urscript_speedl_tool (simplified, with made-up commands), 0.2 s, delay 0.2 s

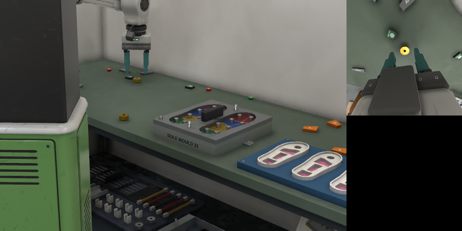R -118 485 1852, 0 100 0, 100 0 2, 52. Base. Camera 531, 0 33 94, 100 -1 0

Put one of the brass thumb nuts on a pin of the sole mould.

speedl(in_tool([0.002, 0.004, 0.044, 0.00, 0.00, 0.00]), a=5)
rq_move(153)
set_base([0.000, 0.000, 0.00])
